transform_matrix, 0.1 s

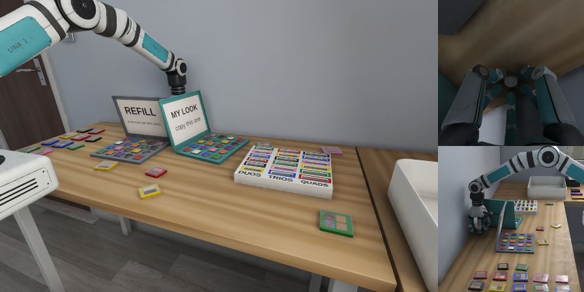R 729 -97 27, 0 0 -100, 100 -5 0, 39, tips 0 -28 147, 26 -9 146, 16 22 146, -16 22 146, -26 -8 147. Base. Camera -115 -586 333, 86 33 -38, 34 -94 -4
matrix: 0.047 0.999 0.003 0.729 0.999 -0.047 -0.001 -0.097 -0.001 0.003 -1.000 0.027; gripper: 0.039; thumb: 0.000 -0.028 0.147; index: 0.026 -0.009 0.146; middle: 0.016 0.022 0.146; ring: -0.016 0.022 0.146; little: -0.026 -0.008 0.147
base: 0.000 0.000 0.000

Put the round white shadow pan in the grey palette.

matrix: 0.047 0.999 0.003 0.731 0.999 -0.047 -0.002 -0.098 -0.001 0.003 -1.000 0.018; gripper: 0.030; thumb: 0.000 -0.022 0.147; index: 0.023 -0.007 0.146; middle: 0.014 0.019 0.146; ring: -0.014 0.018 0.146; little: -0.022 -0.007 0.147
